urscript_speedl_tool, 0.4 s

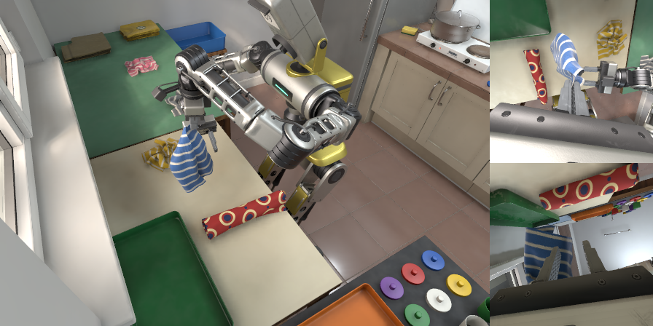R -123 729 770, 34 34 -87, 93 0 36, 40. L -141 551 689, -11 98 17, -15 -19 97, 3. Base. Camera 919, 0 72 70, 100 0 0

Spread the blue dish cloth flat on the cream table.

speedl(in_tool([-0.004, 0.003, 0.077, 0.00, 0.00, 0.00]), a=5) # right
rq_move(185) # right
speedl(in_tool([0.000, 0.000, 0.000, 0.00, 0.00, 0.00]), a=5) # left
rq_move(243) # left
set_base([0.000, 0.000, 0.000])
